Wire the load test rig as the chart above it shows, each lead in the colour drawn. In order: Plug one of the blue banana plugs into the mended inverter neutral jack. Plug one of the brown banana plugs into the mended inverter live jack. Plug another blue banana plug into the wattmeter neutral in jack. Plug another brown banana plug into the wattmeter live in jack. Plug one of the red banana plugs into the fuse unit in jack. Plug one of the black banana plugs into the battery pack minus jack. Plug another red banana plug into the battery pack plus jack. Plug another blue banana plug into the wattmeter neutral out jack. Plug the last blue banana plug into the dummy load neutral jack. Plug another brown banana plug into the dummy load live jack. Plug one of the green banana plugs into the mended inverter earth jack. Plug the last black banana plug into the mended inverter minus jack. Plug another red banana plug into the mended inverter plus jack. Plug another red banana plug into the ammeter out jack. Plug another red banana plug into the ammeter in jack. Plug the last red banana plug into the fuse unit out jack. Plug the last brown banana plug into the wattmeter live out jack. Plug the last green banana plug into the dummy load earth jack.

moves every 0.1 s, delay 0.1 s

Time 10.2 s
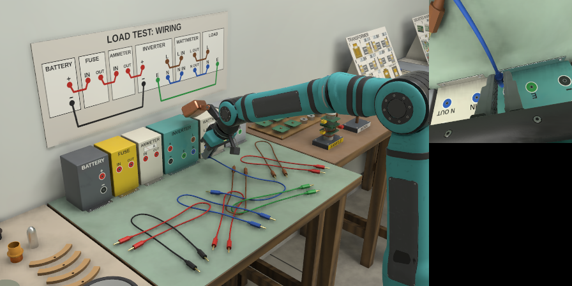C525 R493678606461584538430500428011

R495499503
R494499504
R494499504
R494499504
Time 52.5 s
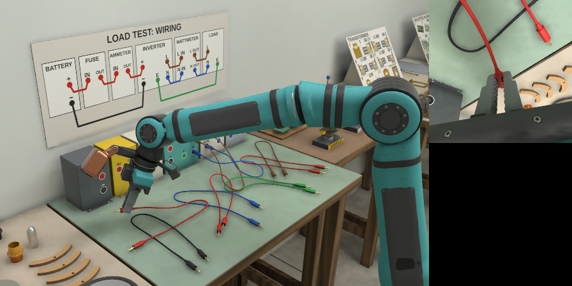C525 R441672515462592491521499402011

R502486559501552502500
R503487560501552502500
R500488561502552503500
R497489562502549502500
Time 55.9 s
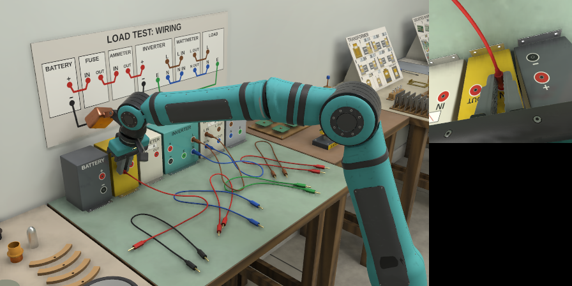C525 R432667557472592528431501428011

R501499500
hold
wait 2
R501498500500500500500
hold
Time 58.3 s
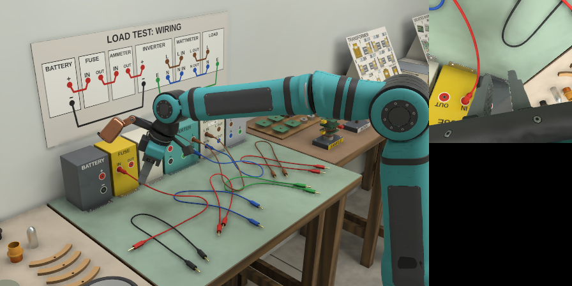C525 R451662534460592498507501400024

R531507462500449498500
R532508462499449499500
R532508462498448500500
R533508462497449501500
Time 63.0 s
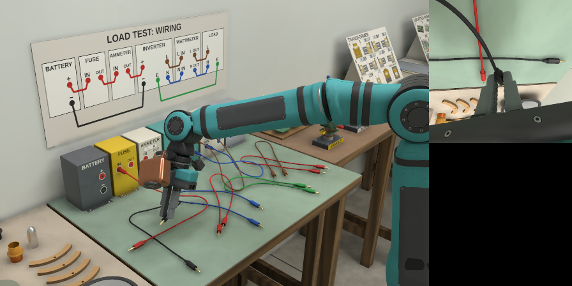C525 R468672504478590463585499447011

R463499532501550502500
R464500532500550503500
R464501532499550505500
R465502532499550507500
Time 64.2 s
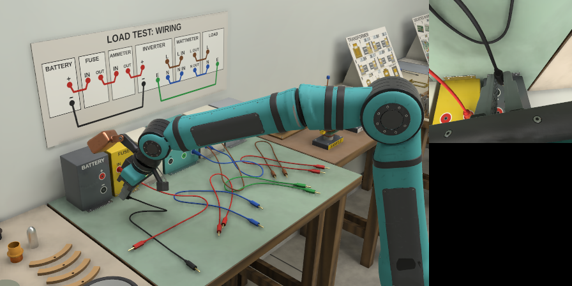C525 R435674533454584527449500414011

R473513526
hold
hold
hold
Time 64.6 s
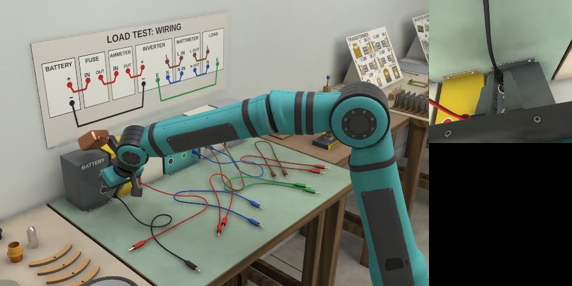C525 R426678542460583538431500427011

R500500501
hold
hold
hold
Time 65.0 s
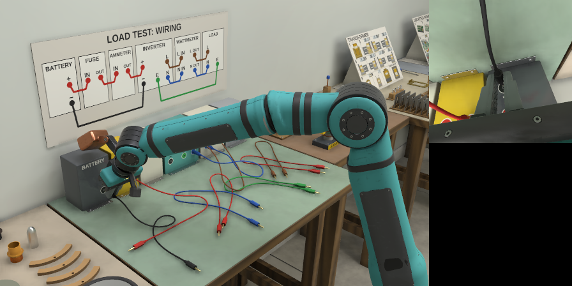C525 R425678542460583538431500428011

hold
R500498502
R498498504
R496498506
R495498506
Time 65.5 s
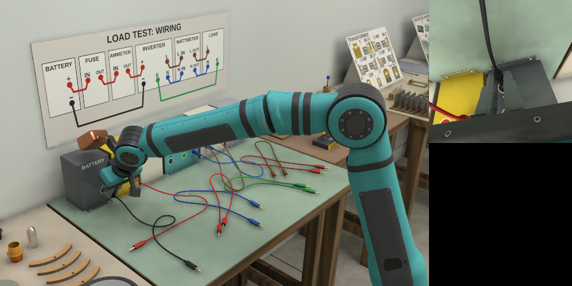C525 R425678543460583538431500427011

R495498506
R496498506
R495498506
R495499506
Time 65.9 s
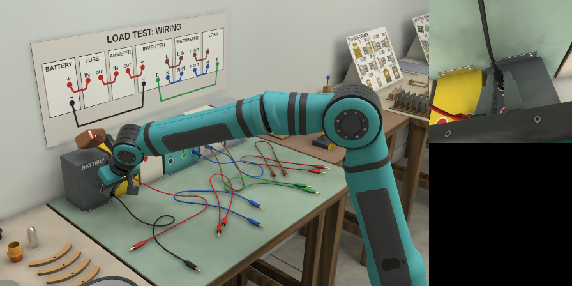C525 R423678545460583538431500428011

R494499507
R493499507
R494499507
R493499508
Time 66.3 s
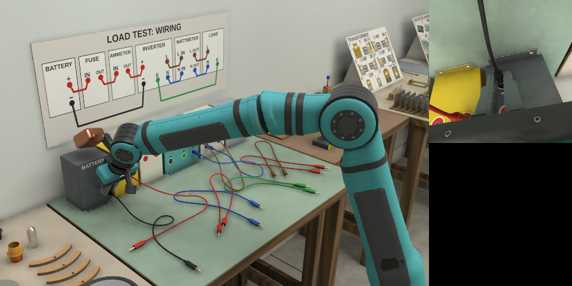C525 R422678546461584538431500427011

R492499509
R491499510
R490499511
R501499500500500500500
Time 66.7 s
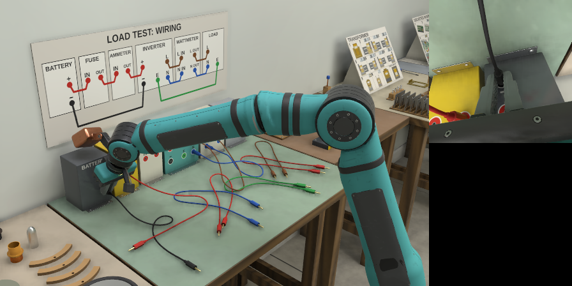C525 R421678547461584537431500428011

R501499501501500502500
hold
hold
hold
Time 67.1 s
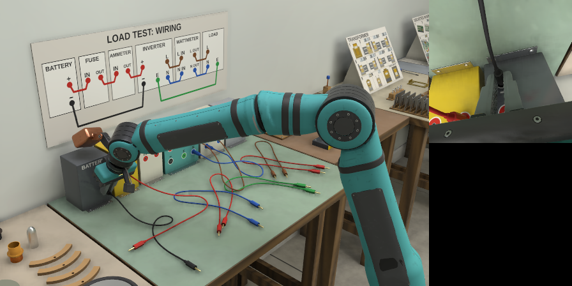C525 R421678547460584537431500427011

R501498502
R501498500500500500500
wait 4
R502498500500500500513
hold
hold
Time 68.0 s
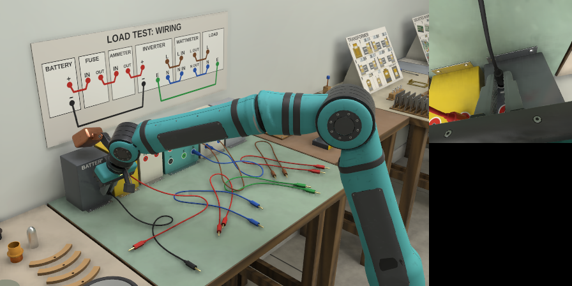C525 R421678547460584537431500427021

R501499500
R502491499501500501500
R506475495502500501500
R513455488502499501500
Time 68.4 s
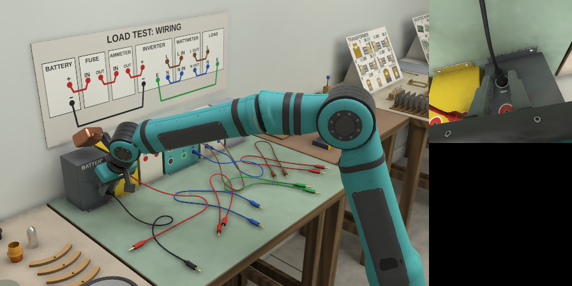C525 R421678547460584537431500427024

R520438479501495500500
R525440470499486499500
R528461461498473497500
R529488454497461495500
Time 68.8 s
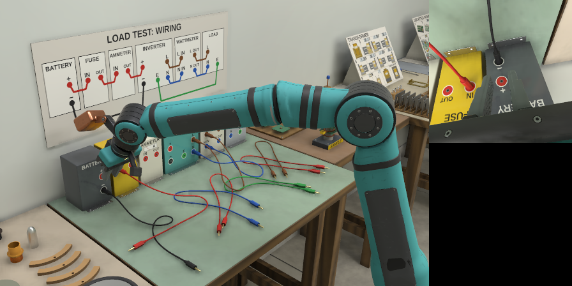C525 R426661541458583535437501423024

R529508450497454494500
R529518449497450493500
R529521448497449494500
R529523448498449495500
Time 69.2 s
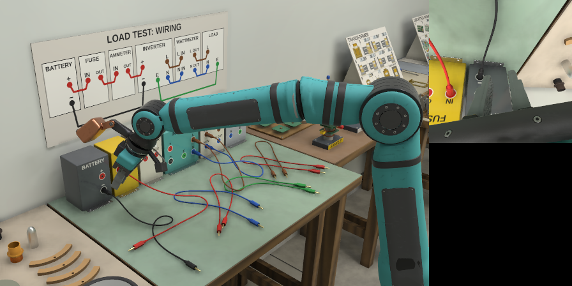C525 R435663526453587512478502402024

R530523447499449496500
R530524447499448497500
R531524447500448497500
R531523449500450497500
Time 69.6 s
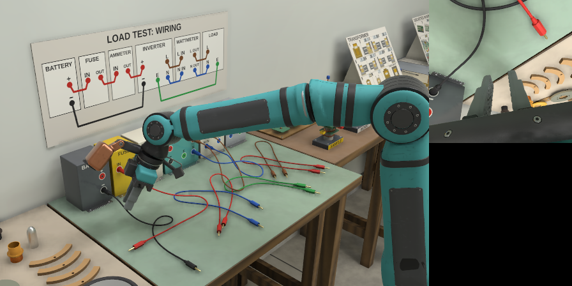C525 R444670510457589487531501405024

R528520455500456498500
R522516465500465498500
R514510478
hold
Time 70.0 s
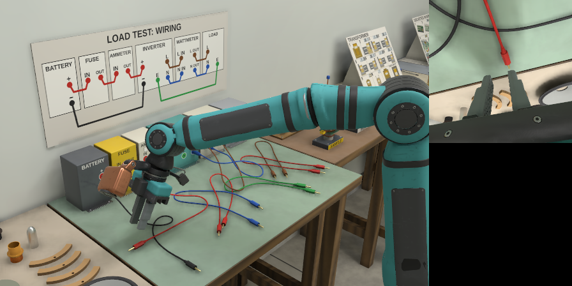C525 R452676497468590471569501428024

R504502495499496499500
hold
hold
hold
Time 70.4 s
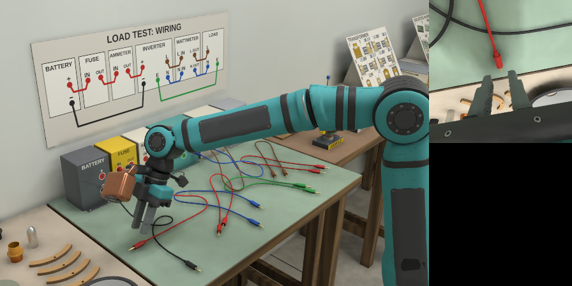C525 R453677495471591469573500432024

R499510499
R498520497500501500500
R498529497
R498530498
R500522499
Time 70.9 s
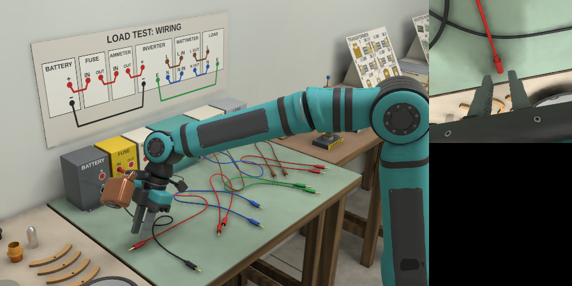C525 R452682495471591469573500432024

hold
hold
R501500500500500500476
hold
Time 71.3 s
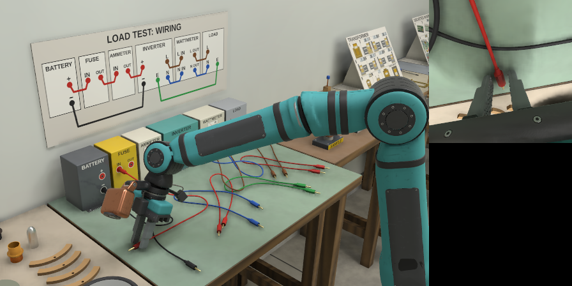C525 R452687494471591469573500431024

hold
hold
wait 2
R501482501500501500500
R499464503500504500500
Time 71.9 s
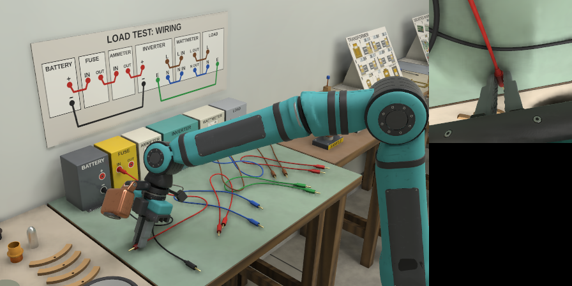C525 R452687495471591469573500432011

R495449512500514500500
R489446523500526500500
R483456534501537500500
R480469541501544500500
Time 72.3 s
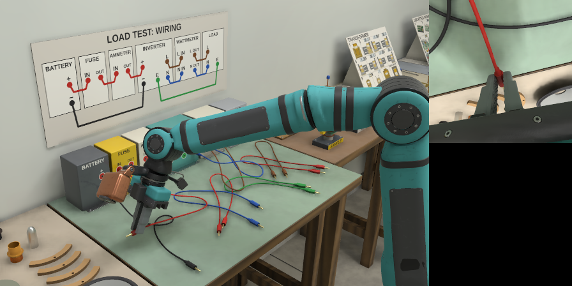C525 R450676497468591472565499424011

R478479545501548500500
R478484547501550500500
R478486547501550500500
R479487547501550501500
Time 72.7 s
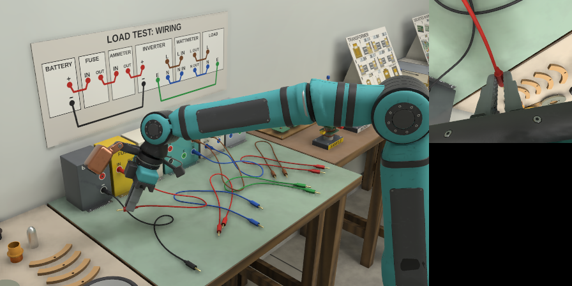C525 R444668510460591490523499403011

R480487547502551502500
R480488548502551503500
R477491550502550503500
R473496552502547503500
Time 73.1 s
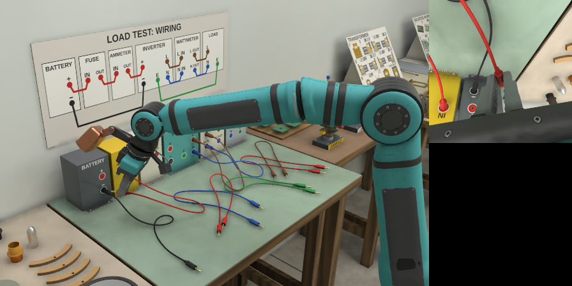C525 R437664524460591512471500404011

R471505548502536502500
R472512541502523501500
R480512528502512500500
R489508516501505500500
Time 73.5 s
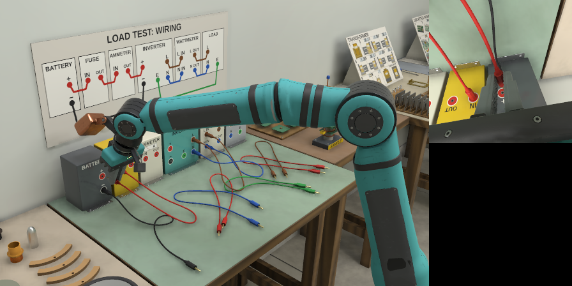C525 R429665538467590528434500425011

hold
hold
hold
hold
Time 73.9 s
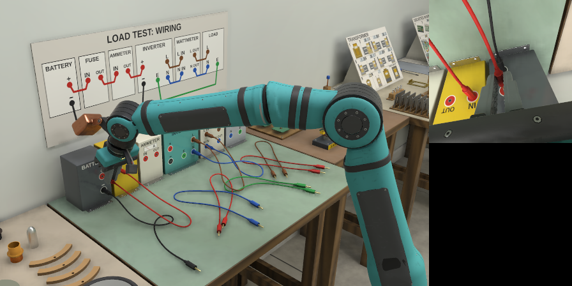C525 R426667542468590531431500428011

R500499500
R498499502
R497499503
R495500505
R495499505
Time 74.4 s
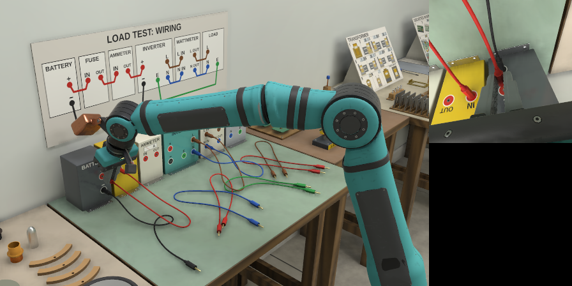C525 R425667543468590531431500428011

R495499506
R495499506
R495499506
R494499506
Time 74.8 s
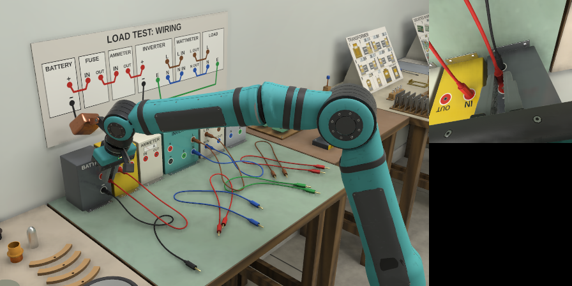C525 R423667544469590530431500428011

R494499506
R494499506
R494499506
R493499507
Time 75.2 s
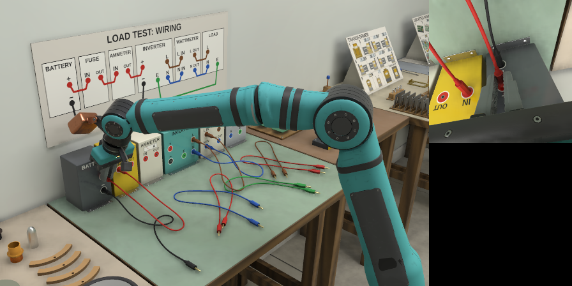C525 R422667546469590530431500428011

R492499508
R492499508
R491499509
R501499500500500500500
